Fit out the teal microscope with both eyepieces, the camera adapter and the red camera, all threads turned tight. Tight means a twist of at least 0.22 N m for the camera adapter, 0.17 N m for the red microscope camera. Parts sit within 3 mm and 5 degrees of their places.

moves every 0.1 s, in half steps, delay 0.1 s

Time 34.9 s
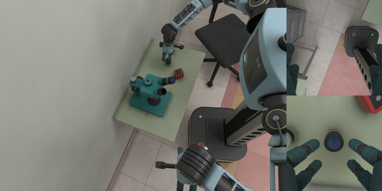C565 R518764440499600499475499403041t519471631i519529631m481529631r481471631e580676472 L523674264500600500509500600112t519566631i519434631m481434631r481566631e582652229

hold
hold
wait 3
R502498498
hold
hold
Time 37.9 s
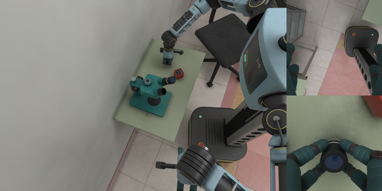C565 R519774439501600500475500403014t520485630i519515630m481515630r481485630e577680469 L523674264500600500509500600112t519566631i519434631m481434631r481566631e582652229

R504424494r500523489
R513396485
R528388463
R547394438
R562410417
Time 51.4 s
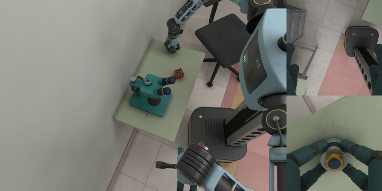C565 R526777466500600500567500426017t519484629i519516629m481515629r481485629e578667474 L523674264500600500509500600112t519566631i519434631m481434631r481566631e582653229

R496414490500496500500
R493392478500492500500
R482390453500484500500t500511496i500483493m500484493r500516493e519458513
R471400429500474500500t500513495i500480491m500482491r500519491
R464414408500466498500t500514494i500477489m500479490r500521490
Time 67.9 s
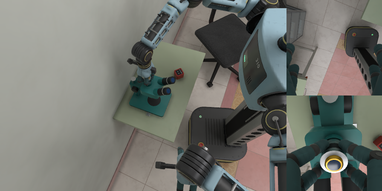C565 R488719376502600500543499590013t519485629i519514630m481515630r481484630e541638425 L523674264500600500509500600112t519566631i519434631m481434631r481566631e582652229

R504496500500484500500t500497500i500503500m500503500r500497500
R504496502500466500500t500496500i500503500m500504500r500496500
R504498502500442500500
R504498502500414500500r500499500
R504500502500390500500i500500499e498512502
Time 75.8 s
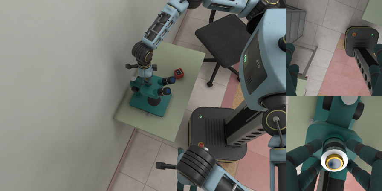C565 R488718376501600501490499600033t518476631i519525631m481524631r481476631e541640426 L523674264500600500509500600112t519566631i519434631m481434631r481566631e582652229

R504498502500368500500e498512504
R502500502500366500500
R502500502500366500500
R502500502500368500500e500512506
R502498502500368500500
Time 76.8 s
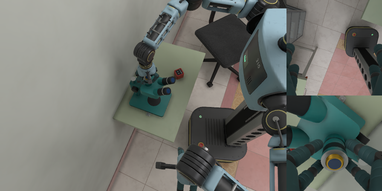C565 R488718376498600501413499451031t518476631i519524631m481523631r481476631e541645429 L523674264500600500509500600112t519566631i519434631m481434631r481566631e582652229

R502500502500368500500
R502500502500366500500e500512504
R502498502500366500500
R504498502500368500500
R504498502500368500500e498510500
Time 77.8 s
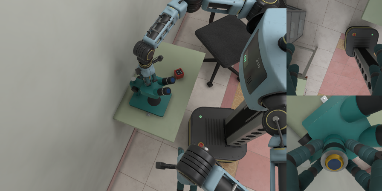C565 R488718376500600498567499426031t518476631i519524631m481523631r481476631e541649431 L523674264500600500509500600112t519566631i519434631m481434631r481566631e582652229

R504498500500444500500
R504500500500472500500
hold
R502498502
hold
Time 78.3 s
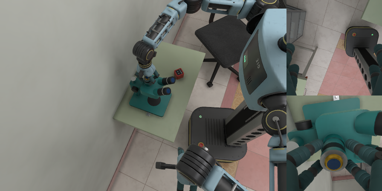C565 R488718375501600498587499452031t518476631i519524631m481523631r481476631e541650431 L523674264500600500509500600112t519566631i519434631m481434631r481566631e582652229

hold
R502498502500502500500t500505500i500495500m500495500r500505500
R504498504500504500500
R504500504500506500500t500505500i500495500m500495500r500505500
R504500504500512500500t500505500i500495500m500495500r500505500
R502500502500530500500t500504498i500495498m500494498r500506498e500492496
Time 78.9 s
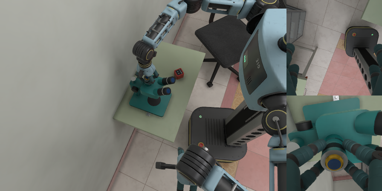C565 R488718376501600498586499449020t518482631i519519631m481519631r481481631e541649431 L523674264500600500509500600112t519566631i519434631m481434631r481566631e582652229

R502498502500552500500t500509497i500487496m500486495r500514495
R502498502500584502500t500512494i500482492m500480491r500519491
R504498502500610502500
R504498502500626502500t500511495i500482492m500480491r500519491e500492498
R504496502500634500500t500512495i500480490m500478489r500521490
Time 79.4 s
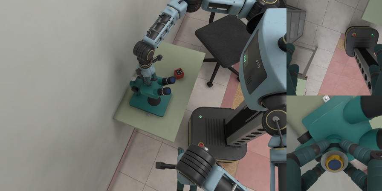C565 R488719376499600498543499410013t519486629i519515630m481516630r481484630e541648431 L523674264500600500509500600112t519566631i519434631m481434631r481566631e582652229

R502496502500636500500t500513495i500477489m500475488r500524489
R502496502500636500500t500514494i500476488m500474487r500525487e498488490
R502496502500636500500m500475487
R502496502500636502500
R502496502500636502500e498492490
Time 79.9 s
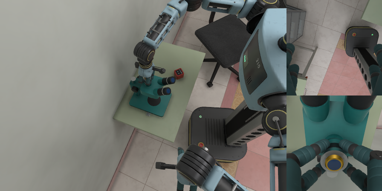C565 R488719375498600500442499418012t520486629i519515630m481515630r481484630e541646430 L523674264500600500509500600112t519566631i519434631m481434631r481566631e582652229

R502496502500636502500
R504496504500636500500e499488488
R504496504500636500500
R504496504500636500500
R504496504500636502500e498492490
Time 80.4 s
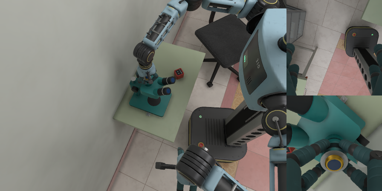C565 R488719375499600502400499492012t520486629i519515630m481515630r481484630e541644428 L523674263500600500509500600112t519566631i519434631m481434631r481566631e582652229

R504496504500636502500
R504496502500636502500e501486488
R504496502500636502500
R504496502500634500500
R504496504500626500500e499490488
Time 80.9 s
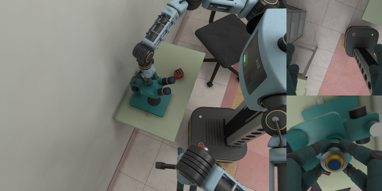C565 R488719375500600502437499577012t520486629i519515630m481515630r481484630e541642427 L523674264500600500509500600112t519566631i519434631m481434631r481566631e582652229

R504496504500614500500
R504496502500596502500
R504496502500578502500
R504496502500560500500
R504496502500546500500t498508497i501484493m501483492r501518492
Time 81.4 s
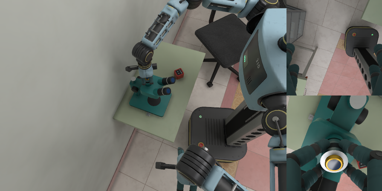C565 R488719376501600501499499600012t520486629i519514630m481515630r481484630e541641426 L523674264500600500509500600112t519566631i519434631m481434631r481566631e582652229

R504496502500528500500i501485493m501484493r501518492
Ri501485493m501484492r501518492
Ri501484493m501482492r501519492
Rt499511496i501481491m501479490r501522490
Rt499513495i501478489m501476488r501525488
Rt499514494i501477488m501475487r501526487
R504496502500508500500i501477488m501475487r501526487
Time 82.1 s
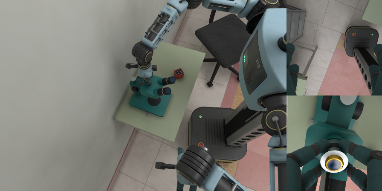C565 R488719376502600501511499599012t519486630i519514630m481515630r481484630e541640426 L523674264500600500509500600112t519566631i519434631m481434631r481566631e583652229

R504496502500522500500i501477488m501475487r501525487e500494492
R504496502500534500500i501477488m501475487r501525487
R504496502500542500500i501477488m501475487r501525487
R504496502500544500500i501478489m501475487r501525487
R504496502500544500500i501478489m501475487r501525487
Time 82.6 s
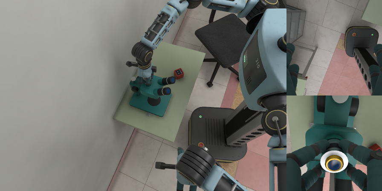C565 R488719376502600500532499595012t518486629i519514629m481515630r481484630e541639425 L523674264500600500509500600112t519566631i519434631m481434631r481566631e582652229

R504496502500536500500i501478489m501475487r501525487
R504496502500524500500
hold
hold
hold
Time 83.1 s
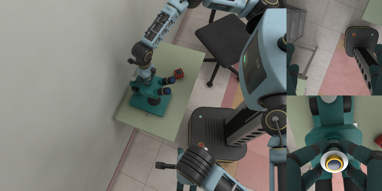C565 R488719376502600500546499589014t519485630i519515630m481516630r481484630e541639425 L523674264500600500509500600112t519566631i519434631m481434631r481566631e582652229

Rt500510496i501483492m501480491r501519491
Rt500504499i500494498m500493498r500507498
Rt500499500i500501500m500501500r500499500
R504496502t500497500i500503500m500503500r500497500
Rt500495500i500505500m500505500r500495500
Rt500482500i500518500m500518500r500482500
Rt500472500i500529500m500525500r500472499
Rt500479500i500522500m500520500r500479500
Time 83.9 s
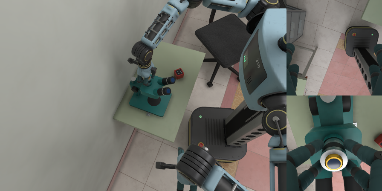C565 R489718376502600500547499588046t519467631i519530631m481531631r481469631e541639425 L523674264500600500509500600112t519566631i519434631m481434631r481566631e582652229

Rt500491500i500512500m500511500r500489500
Ri500503500
Rt500501501
R502496502
R502490502r500501500
R502472502
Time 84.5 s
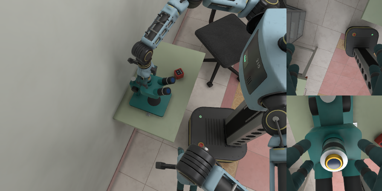C565 R488718376502600500547499588067t519458631i519542631m481541631r481458631e541639425 L523674264500600500509500600112t519566631i519434631m481434631r481566631e582652229

R504448504
R511420513500490500500e515456515
R523406527500478500500
R542426554500456500500
R561462579500436500500
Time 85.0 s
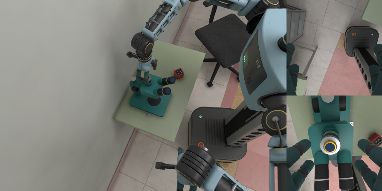C565 R491704379502600500537499593067t519458631i519542631m481541631r481458631e544631431 L523674263500600500509500600112t519566631i519434631m481434631r481566631e582652229

R574492597500420500500
R578506603500414500500
R578512601500412498500e560502603
R578516598500412498500e564508595
R576522591500412498500e564516587
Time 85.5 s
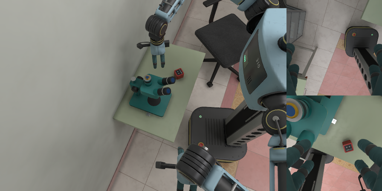C565 R506704399500600501480500598067t519458631i519542631m481541631r481458631e556630453 L523674264500600500509500600112t519566631i519434631m481434631r481566631e582652229

R572530585500412498500e565524581
R569540577500412498500e561530571
R565550567500412498500e555536560
R562560555500412498500e548540550
R558570545500412498500e542552544
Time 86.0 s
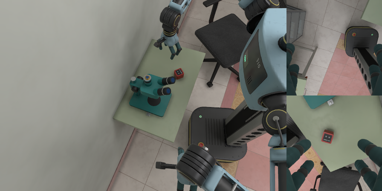C565 R519712414500600500426500567067t519458631i519542631m481541631r481458631e569636468 L523674264500600500509500600112t519566631i519434631m481434631r481566631e582652229

R555582532500412498500
R549592520498412500500e523560525
R546604508498412500500e509558514 Le498500500
R542614500498414500500e496560504
R540620494500414500500e486562499
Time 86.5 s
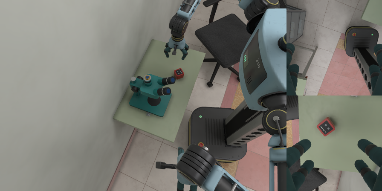C565 R529732418500600500401500511067t519458631i519542631m481541631r481459631e573647473 L523674264500600500509500600112t519566631i519434631m481434631r481566631e582652229

R536624494500418500500
R532626493498430500500e481564487
R526624495498448502500e481566483
R516606497498468502500
R510582500
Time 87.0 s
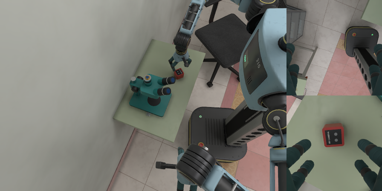C565 R535758417501600500406500465067t519458631i519542631m481541631r481459631e569660470 L523674264500600500509500600112t519566631i519434631m481434631r481566631e582652229

R504548500
hold
R502506500
hold
hold
hold
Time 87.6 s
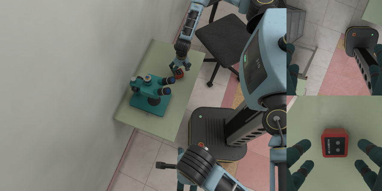C565 R535764416500600499407500463067t519458631i519542631m481541631r481459631e568663469 L523674264500600500509500600112t519566631i519434631m481434631r481566631e582652229

hold
R500498500
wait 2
R500520500
R500540500500498500500
R500554500
R500556500
R502548500502498500500
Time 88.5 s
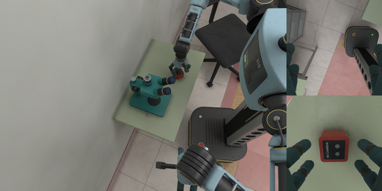C565 R535771416501600500407500462067t519458631i519542631m481541631r481459631e566667466 L523674264500600500509500600112t519566631i519434631m481434631r481566631e582652229

R502540500
R502526502
hold
hold
hold
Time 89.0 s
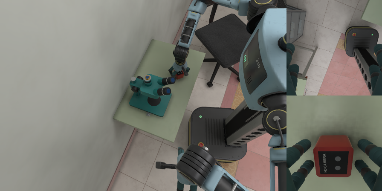C565 R535777416500600500408501462067t519458631i519542631m481541631r481459631e564670464 L523674264500600500509500600112t519566631i519434631m481434631r481566631e582652229

hold
Rt500512500i500487501m500488500r500512501
hold
Rt500503500i500497500m500497500r500503500
Rt500505498i500490498m500490498r500511498
Rt500513497i500479495m500479495r500522495
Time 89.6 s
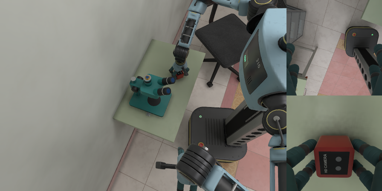C565 R535777416500600500408500462050t519467631i519533631m481533631r481467631e564670464 L523674264500600500509500600112t519566631i519434631m481434631r481566631e582652229

Rt500523493i500465488m500466488r500535488
Rt500522494m500467488
Rt500520494i500469489m500469489
R502484500t500518496i500471491m500471491r500529490
R500460500t500517496i500473491m500473491r500527491
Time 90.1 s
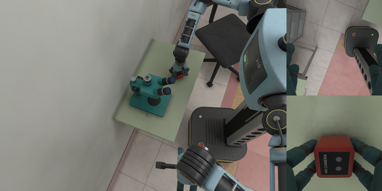C565 R535776416500600500408501462044t519470630i519530631m481530631r481470631e564670464 L523674264500600500509500600112t519566631i519434631m481434631r481566631e582652229

R498428498500496500500t500516496i500474492m500474492e509460518
R494398496500488500500t500515497i500475493m500475493r500525493e513446523
R485380487500472500500m500476493e509442518
R471376477500452500500e498440508
R459382468500434500500
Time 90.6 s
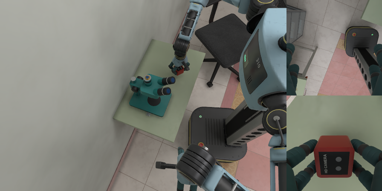C565 R532757415500600500413500450044t519470630i519530631m481530631r481470631e567660468 L523674264500600500509500600112t519566631i519434631m481434631r481566631e582652229

R450388464500422498500
R446394460500416498500
R444398457500414498500t500514497i500476493m500477493r500524493
R444400455500414500500i500477493
R444402454500414500500m500477494e462458460
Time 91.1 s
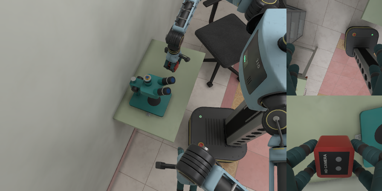C565 R521735406500600500455500411044t519470630i519530631m481530631r481470631e561651464 L523674264500600500509500600112t519566631i519434631m481434631r481566631e582653229

R444406452500414500500e462460458
R444408450500412500500e460462452
R442410445498412500500e460466448
R440412443498412500500
R439416441498414500500
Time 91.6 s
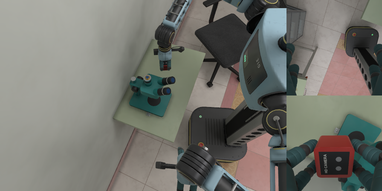C565 R507715394501600500522500402044t519470630i519530631m481530631r481470631e553643455 L523674264500600500509500600112t519566631i519434631m481434631r481566631e582652229

R439418437500414500500
R437422435500414500500
R437424433500414502500
R439436433498414502500e464486414
R441454437498418502500
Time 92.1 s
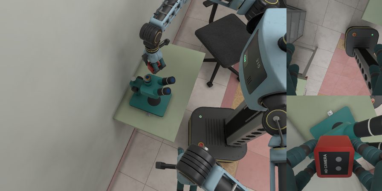C565 R495701382501600500570499429044t519470630i519530631m481530631r481470631e545640439 L523674264500600500509500600112t519566631i519434631m481434631r481566631e582652229

R454486450498434502500
R471520471500458502500
R489534487
R498526500
R502512504
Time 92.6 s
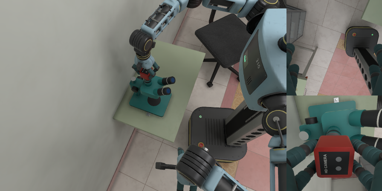C565 R488702375501600500588499453044t519470630i519530631m481530631r481470631e541642430 L523674264500600500509500600112t519566631i519434631m481434631r481566631e582652229

hold
hold
hold
R504504502498500502500
R504508504
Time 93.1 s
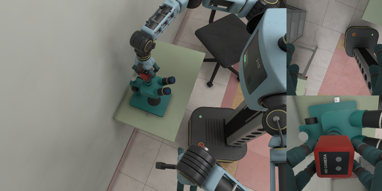C565 R488703375500600500588500453044t519470630i519530631m481530631r481470631e541642430 L523674264500600500509500600112t519566631i519434631m481434631r481566631e583652229

R504512504
R504514504
R504514502
R504512500
R504510500
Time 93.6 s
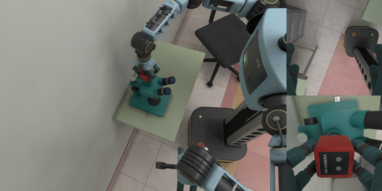C565 R488706376500600499588500453044t519470630i519530631m481530631r481470631e541644431 L523674264500600500509500600112t519566631i519434631m481434631r481566631e583652229

R504506502
R504504502500504502500
R504502502500512502500
R504502502500530500500
R502502502500552500500e500492494
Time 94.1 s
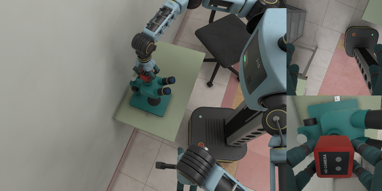C565 R488707376499600499583500445044t519470630i519530631m481530631r481470631e541644432 L523674264500600500509500600112t519566631i519434631m481434631r481566631e583651229

R502502502500584500500
R504502502500610500500
R504502502500626500500
R504502500500634500500e500494494
R504500500500636500500
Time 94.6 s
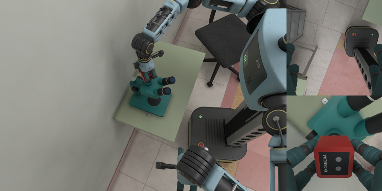C565 R488707376499600500529500404044t519470630i519530631m481530631r481470631e541643431 L523674264500600500509500600112t519566631i519434631m481434631r481566631e582652229

R504500500500636500500e500490492
R504502502500636500500
R504502500500634500500e500488490
R504500500500634500500
R504500500500634500500
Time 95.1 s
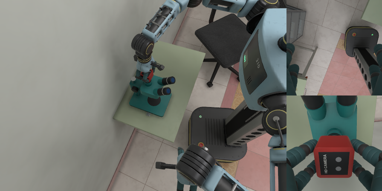C565 R488707375500600501438500422044t519470630i519530631m481530631r481470631e542640429 L523674264500600500509500600112t519566631i519434631m481434631r481566631e582652229

R504500500500636500500e500488490
R504500500500636502500
R504500500500636502500
R504500500500634502500e500490492
R502500500500634500500
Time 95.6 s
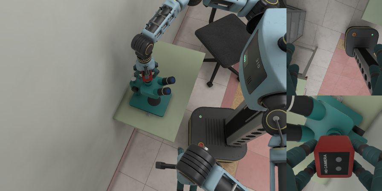C565 R488707375500600501400500507044t519470630i519530631m481530631r481470631e542638428 L523674264500600500509500600112t519566631i519434631m481434631r481566631e582652229

R502500500500634500500e501488488
R502500500500636500500
R502500502500636502500
R502498502500634502500e502486492
R502498502500634502500
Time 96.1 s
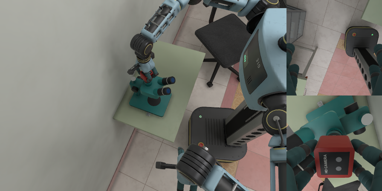C565 R488707375501600501448500586044t519470630i519530631m481530631r481470631e542635427 L523674264500600500509500600112t519566631i519434631m481434631r481566631e582652229

R502498500500634500500e503484488
R502498502500632500500
R502498502500614500500
R502498500500590502500e502486490
R504498500500556502500
